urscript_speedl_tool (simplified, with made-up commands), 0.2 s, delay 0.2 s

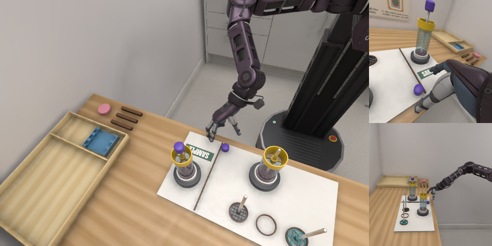R 62 605 354, 6 91 -41, -99 0 -14, 81, tips 12 -9 104, 20 86 105, 5 88 105, -8 34 55, -18 33 50. Base. Camera 677, -10 82 56, 99 12 0

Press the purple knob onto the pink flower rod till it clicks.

speedl(in_tool([-0.005, 0.002, 0.067, 0.00, 0.00, 0.00]), a=5)
rq_move(70)
set_thumb([0.000, 0.074, 0.005])
set_index([-0.001, -0.057, 0.000])
set_middle([0.000, -0.064, 0.001])
set_ring([0.000, 0.000, 0.000])
set_little([0.000, 0.000, 0.000])
set_base([0.000, 0.000, 0.00])
